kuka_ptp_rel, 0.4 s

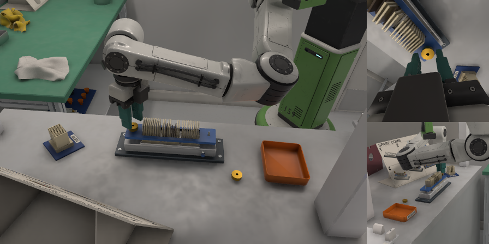R joints -56 74 77 91 -74 -103 -148, 822 81 101, 0 0 -100, 90 43 0, 33. Torso joints 378. Base. Camera 1036 653 608, -42 -64 -65, -85 52 4

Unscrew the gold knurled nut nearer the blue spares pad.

PTP_REL {A1 -0.42, A2 4.77, A3 3.71, A4 -0.10, A5 -4.84, A6 3.48, A7 28.98}
SET_torso({t1 -1.3})
